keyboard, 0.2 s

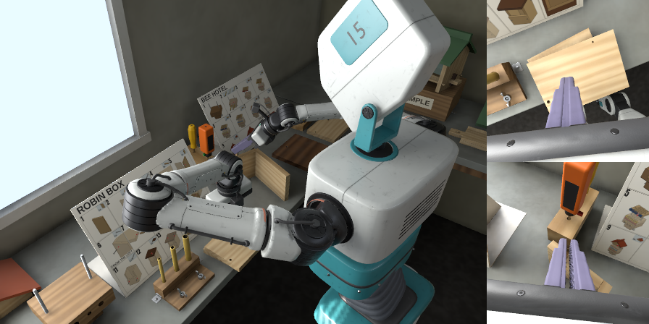R -34 825 1160, -65 71 28, 39 0 92, 6. L -47 864 826, 0 99 16, 77 -10 63, 0. Base. Camera 985, -1 61 79, 100 1 0

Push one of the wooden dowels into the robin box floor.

R> f7 x6
